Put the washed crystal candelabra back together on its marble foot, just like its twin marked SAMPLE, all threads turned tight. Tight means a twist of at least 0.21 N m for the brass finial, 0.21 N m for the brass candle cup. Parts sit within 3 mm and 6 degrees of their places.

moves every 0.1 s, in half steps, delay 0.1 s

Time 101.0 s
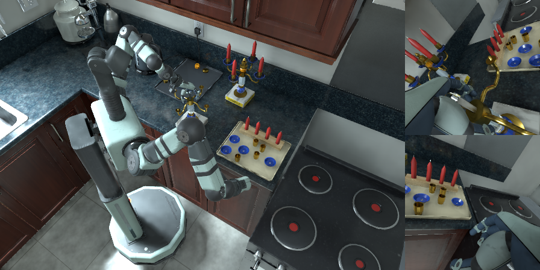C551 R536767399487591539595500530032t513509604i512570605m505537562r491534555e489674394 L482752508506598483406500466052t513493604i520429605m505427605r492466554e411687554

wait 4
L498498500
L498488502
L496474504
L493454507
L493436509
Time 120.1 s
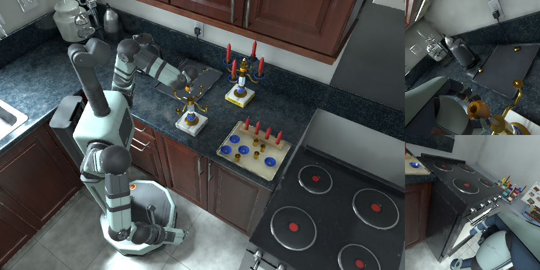C551 R476767347510591540597500476032t513509604i512570605m505537562r491534555e433674368 L482731510517598512559500419028t512482605i520443605m505441606r492464547e427662487

L499516502
L499522502
L498536503
L498550503
L496550502
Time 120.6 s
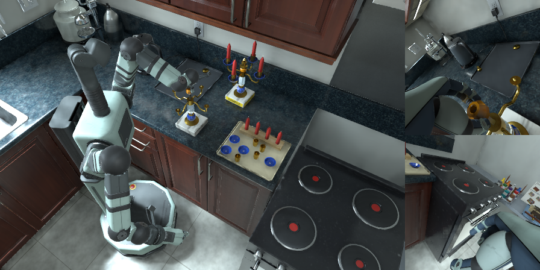C551 R475767347510591540597500476032t513509604i512570605m505537562r491534555e433674368 L482737510517598512559500419027t512482605i520443605m505441606r492464547e430662490

L496540502
L496526502
L496512502
L496504502
hold
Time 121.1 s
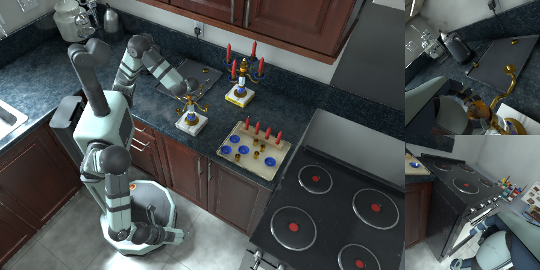C551 R475767347510591540597500476032t513509604i512570605m505537562r491534555e433674368 L482746510517598512559500419027t512482605i520443605m505441605r492464547e435664495

hold
Lt501489498i499505499m500505499
Lt500496500i500502500m500502500
Lt500501500i500499500m500499500
hold
Li500499500m500499500
Lt500501500i500499500m500499500
Lt500503500i500497500m500497500
Lt500506500i500492500m500494500r500501502
Lt500508500i500489500m500491500r500502505
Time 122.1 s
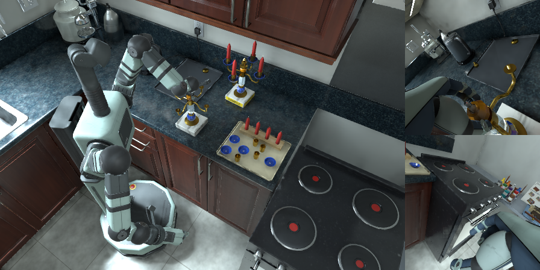C551 R475767347510591540597500476032t513509604i512570605m505537562r491534555e433674368 L482746510517598512559500419033t512485605i521441606m505438606r492464547e436664495

Li499491500m500492500r500502506
Lt500503500r500502505
Lr500501504
hold
hold
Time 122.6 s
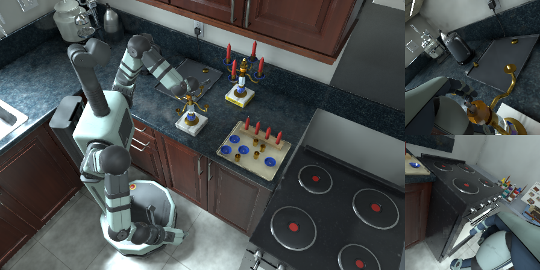C551 R475767347510591540597500476032t513509604i512570605m505537562r491534555e433674368 L482746510517598512559500419051t512493605i520429606m505429606r492467554e436664495

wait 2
L498498503
L497488501
L494476498
L489458498
L488444500
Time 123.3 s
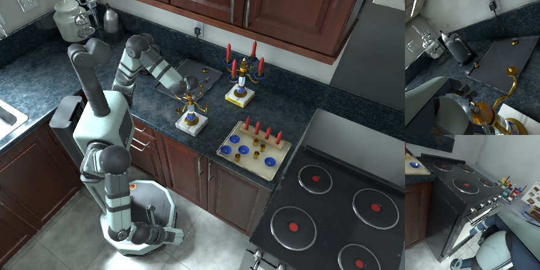C551 R475767347510591540597500476032t513509604i512570605m505537562r491534555e433674368 L481743510517598512559500419051t512493605i520429606m505429606r492467555e434663494

L501440513500508500500
L518446535502518501500
L538464560501528503500
L548484576501534503500
L549494582501536503500
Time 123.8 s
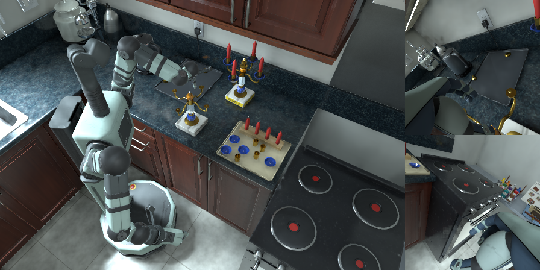C551 R475767347510591540597500476032t513509604i512570605m505537562r491534555e433674368 L486730518518598510546501411051t512493605i520429606m505429606r492467555e427661490

L544498583503538502500
L537506583503538502500
L529514581502538501500
L521524582501538503500
L515532584501538503500
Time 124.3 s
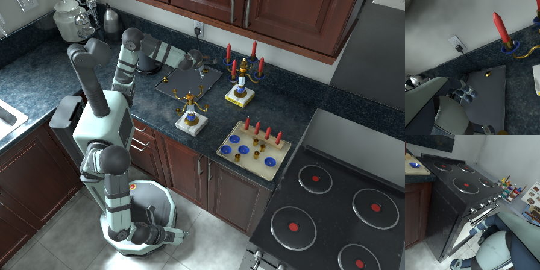C551 R475767347510591540597500476032t513509604i512570605m505537562r491534555e433674368 L497731539518598505513502401051t512493605i520429606m505429606r492467555e429660502

L509542586502538501500
L502548585502538501500r500500501
L499550583502538501500
L498550584501538503500
L498550584501538503500
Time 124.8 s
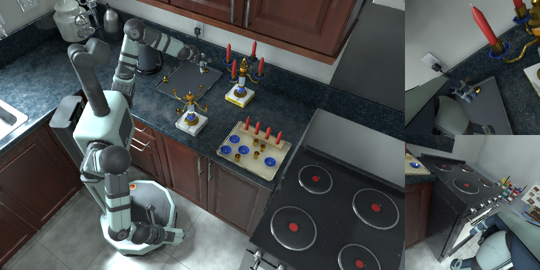C551 R475767347510591540597500476032t513509604i512570605m505537562r491534555e433674368 L499743560516599500478503403051t512493605i520429606m505429606r492467556e428661521

L499548583502538501500
L499550583502538501500e493528569
L497550582501538503500e507526548
L499550583502538504500e522528533
L499548583503538502500e533534531
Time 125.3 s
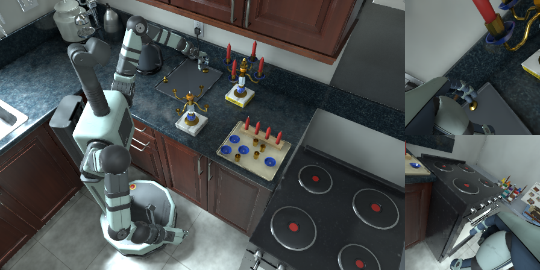C551 R475767347510591540597500476032t513509604i512570605m505537562r491534555e433674368 L500757582512599495446502416051t512493605i520429606m505429606r492467556e426668540

L500548581502538501500e538540534
L498548580501538503500e533552548
L498550580501538503500e520566565
L500548581501538503500
L500550581501538503500
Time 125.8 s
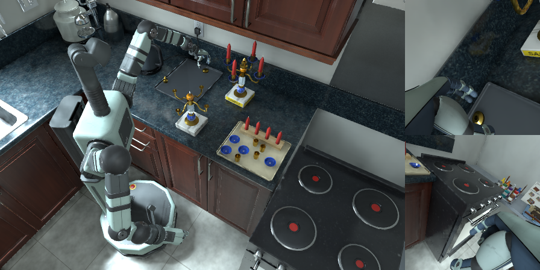C551 R475767347510591540597500476032t513509604i512570605m505537562r491534555e433674368 L500770604507599493420501440051t512493605i520429606m505429606r492467556e434680551

L500548578502538501500
L499546571500536500500
L499538564500530500500
L498526547502522501500
L498514529502514501500
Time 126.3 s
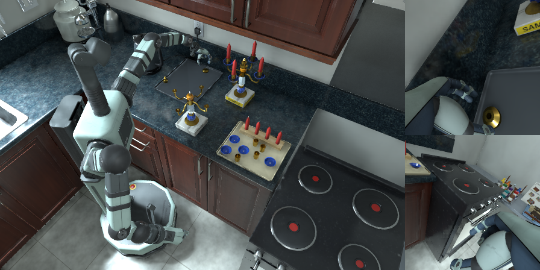C551 R475767348510591540597500476032t513509604i512570605m505537562r491534555e433674368 L501783623503600491405500468051t512493605i520429606m505429606r492467556e434707569

L497502512
hold
hold
L499496497
hold
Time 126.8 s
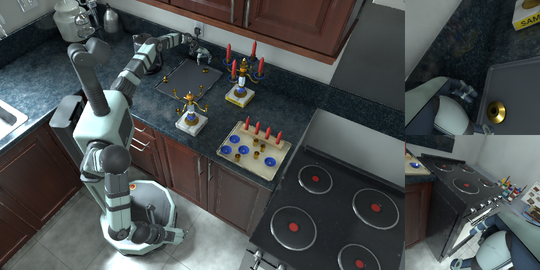C551 R475767347510591540597500476032t513509604i512570605m505537562r491534555e433674368 L500784626502600491404500472051t512493605i520429606m505429606r492467556e433715571

hold
hold
hold
L498496496
L497494493
hold
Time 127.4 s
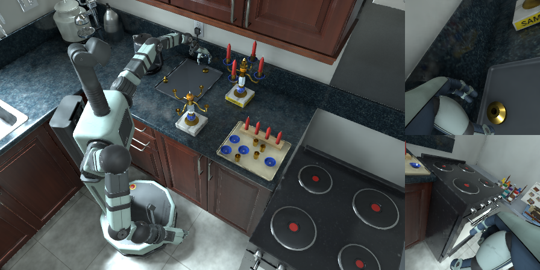C551 R475767348510591540597500476032t513509604i512570605m505537562r491534555e433674368 L500784626502600491404500472051t512493605i520429606m505429606r492467556e433715571

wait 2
Li500499500
Lt500502500i499496500m500505498
L498498496t500508500i497490500m499519490
Lt501514499i495486499m499530474
Lt501515498i495487498m500527464
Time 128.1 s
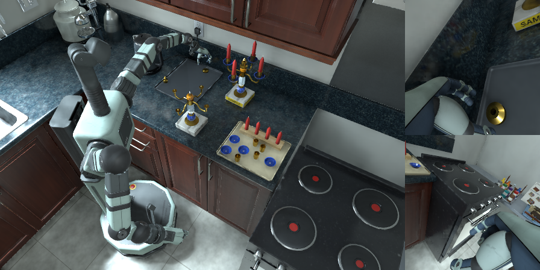C551 R475767348510591540597500476032t513509604i512570605m505537562r491534555e433674368 L500784625502600491404500472053t512498605i518422606m504442599r492467556e433714571

Li496492498
Li498496499m500505485
Lm501501493
hold
hold
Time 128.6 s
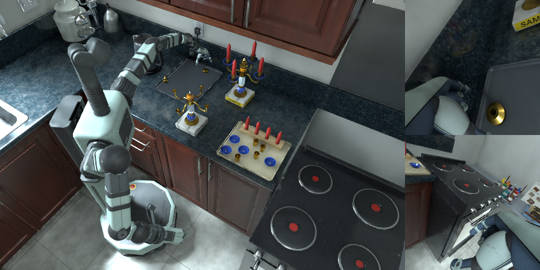C551 R475767348510591540597500476032t513509604i512570605m505537562r491534555e433674368 L500784625502600491404500472060t513510603i513411604m505463564r492467556e433714571

Lm500500499
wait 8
L498500499t500493502i500502501
L499504497t500489501i500505501
L499508497t500487501i500508501
L502512497t499488500i499509501
L502514497t499495500i499510500
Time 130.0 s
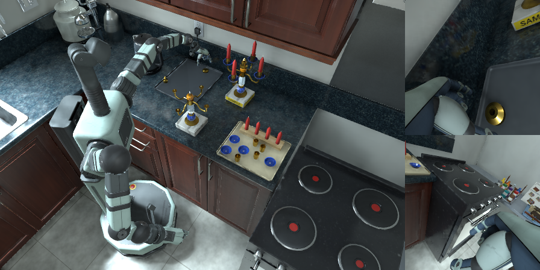C551 R475767348510591540597500476032t513509604i512570605m505537562r491534555e433674368 L501785625502600491404500472047t513500604i513417605m505463563r492467556e434715571

L502514497t500495500i500506500
L502514497i500504500
L502516497t500499500i500501500
L502520497t500496500i500506500m500500499r500500499
L500524496t500501500i500501500m501500500r500499500
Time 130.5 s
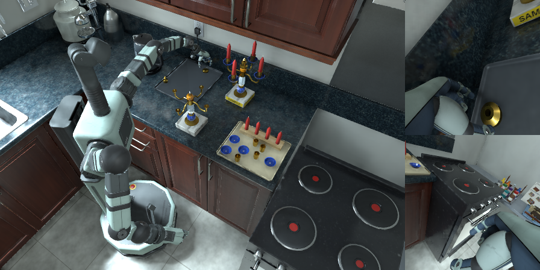C551 R475767348510591540597500476032t513509604i512570605m505537562r491534555e433674368 L502790625502600491404500472035t513492604i513426605m505463563r492467556e435719571

L499520494t500499500i500502500m501500500
L499512494t500501500m500500501
L498506496m499500500
hold
hold
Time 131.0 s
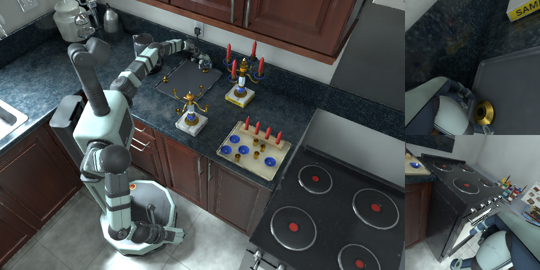C551 R475767348510591540597500476032t513509604i512570605m505537562r491534555e433674368 L503794624502600491404500472033t512492604i513429605m505463563r492466556e436723571

L498496496
hold
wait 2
L497500498
L497504498
L497506498
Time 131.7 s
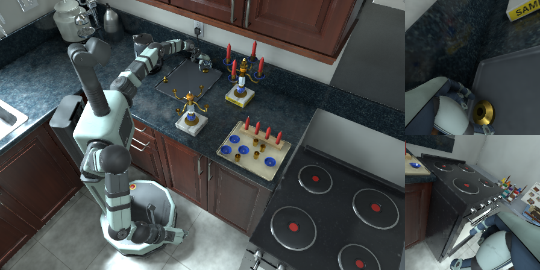C551 R475767348510591540597500476032t513509604i512570605m505537562r491534555e433674368 L503795624502600491404500472033t512492604i513429605m505463562r492466556e436723571

L498506499
L498506499
L498506496
L498506496
L497504498
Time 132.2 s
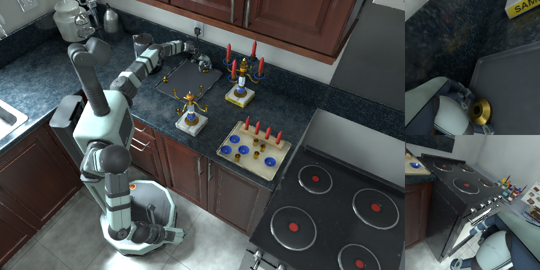C551 R475767348510591540597500476032t513509604i512570605m505537562r491534555e433674368 L503797624502600491404500472033t512492604i513429605m505463562r492466556e436725572

L497504498
L497508498
L497498498
hold
hold
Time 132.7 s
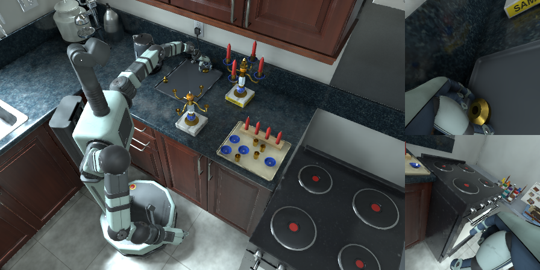C551 R475767347510591540597500476032t513509604i512570605m505537562r491534555e433674368 L502798624502600491404500472033t512492604i513429605m505463562r492466556e436726572

hold
hold
hold
L497498501t500497500i500503500
Lt500495500i500505500
L497498501t500495500i500505500
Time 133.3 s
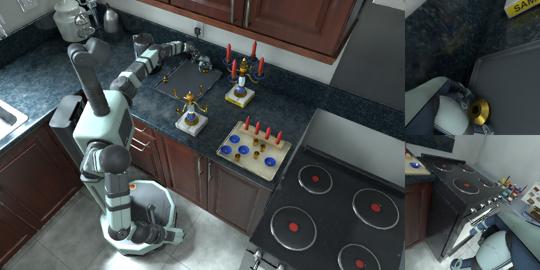C551 R475767347510591540597500476032t513509604i512570605m505537562r491534555e433674368 L503798625502600491404500472032t512492604i513430605m505463562r492466556e436726572

Lt500496500i500505500
Lt500496500i500505500
Lt500496500i500505500
Lt500496500i500505500
Lt500497500
Lt501492499i501509499m501500498r500500498
Lt501486497i502514497m501500497
Li502514497r500500497
